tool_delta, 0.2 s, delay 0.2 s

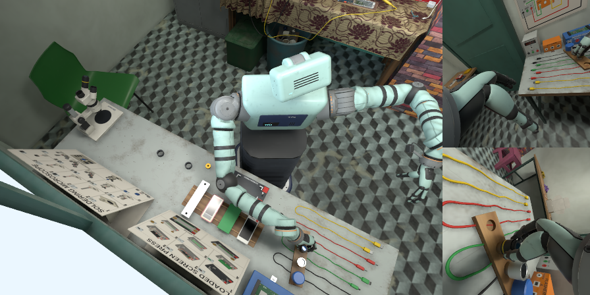R 275 1109 109, -1 94 -34, 100 0 -4, 24, tips 14 22 106, 18 59 107, 4 59 107. L 633 930 297, -31 95 -5, -8 2 100, 81, tips 13 10 103, 18 -89 104, 3 -90 105. Base. Camera 1159, -5 89 46, 100 5 0

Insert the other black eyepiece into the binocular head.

R492500476500500500485t501526492i499489497m501491497 L500500500 B500500500
